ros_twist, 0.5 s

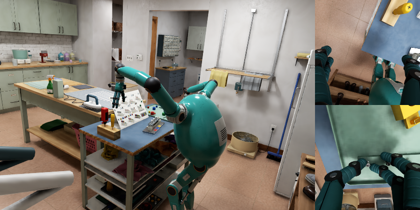R 366 -560 850, 0 0 -100, 100 0 0, 14, tips 0 -10 146, 12 32 147, -12 11 147. L 398 425 1156, 0 0 -100, 35 -94 1, 126, tips 0 75 145, 12 -74 147, -12 -74 147. Base. Camera -585 1471 1597, 52 -80 -29, -83 -56 7

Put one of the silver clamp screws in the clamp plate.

right_twist: {linear: {x: 0.000, y: 0.000, z: 0.000}, angular: {x: 0.00, y: 0.00, z: 0.00}}
right_gripper: {position: 0.000}
right_thumb: {thumb_x: 0.000, thumb_y: 0.006, thumb_z: -0.003}
right_index: {index_x: 0.000, index_y: 0.000, index_z: 0.000}
right_middle: {middle_x: 0.000, middle_y: -0.011, middle_z: 0.000}
left_twist: {linear: {x: 0.000, y: 0.000, z: 0.000}, angular: {x: 0.00, y: 0.00, z: 0.00}}
left_gripper: {position: 0.126}
left_thumb: {thumb_x: 0.000, thumb_y: 0.000, thumb_z: 0.000}
left_index: {index_x: 0.000, index_y: 0.000, index_z: 0.000}
left_middle: {middle_x: 0.000, middle_y: 0.000, middle_z: 0.000}
cmd_vel: {linear: {x: 0.000, y: 0.000}, angular: {z: 0.000}}
